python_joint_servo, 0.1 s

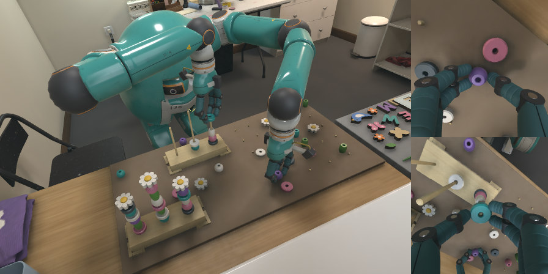R joints 131 55 -71 118 110 -94 -21, 395 -49 155, -2 -1 -100, -43 90 0, 24, tips 0 -21 145, 12 21 147, -12 21 147. L joints 125 36 -88 67 -80 82 -15, 609 22 30, 0 0 -100, 30 -95 0, 20, tips 0 19 146, 12 -19 147, -12 -18 147. Torso joints 310. Base. Camera 909 -345 581, -67 35 -65, 55 83 -12
right.servo_j([2.286, 0.957, -1.235, 2.068, 1.913, -1.637, -0.375])
right.gripper.move(0.024)
right.move_thumb(0.000, -0.021, 0.145)
right.move_index(0.012, 0.021, 0.147)
right.move_middle(-0.012, 0.021, 0.147)
left.servo_j([2.183, 0.633, -1.543, 1.175, -1.393, 1.425, -0.269])
left.gripper.move(0.020)
left.move_thumb(0.000, 0.019, 0.146)
left.move_index(0.012, -0.019, 0.147)
left.move_middle(-0.012, -0.018, 0.147)
torso.move(0.310)
base.move(0.000, 0.000, 0.000)

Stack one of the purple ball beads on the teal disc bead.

right.servo_j([2.256, 0.953, -1.250, 2.086, 1.878, -1.615, -0.367])
right.gripper.move(0.010)
right.move_thumb(0.000, -0.015, 0.144)
right.move_index(0.012, 0.017, 0.146)
right.move_middle(-0.012, 0.017, 0.146)
left.servo_j([2.183, 0.633, -1.543, 1.176, -1.393, 1.424, -0.269])
left.gripper.move(0.004)
left.move_thumb(0.000, 0.014, 0.144)
left.move_index(0.012, -0.015, 0.145)
left.move_middle(-0.012, -0.014, 0.146)
